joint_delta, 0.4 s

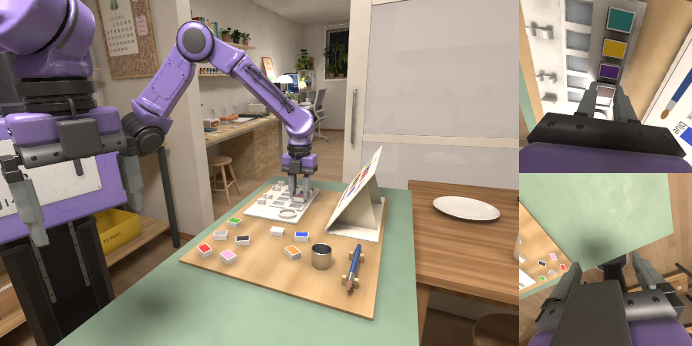R joints 135 12 62 81 104 103 -156, 489 -15 230, 0 0 -100, 0 -100 0, 94. L joints 152 22 -36 101 15 -52 -102, 402 540 45, 0 0 -100, 96 28 0, 31. Torso joints 674. Base. Camera 846 -93 371, -66 69 -31, 73 68 -5

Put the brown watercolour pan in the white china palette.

R500500500499500500499500 L491506504500497513497493 B500500500
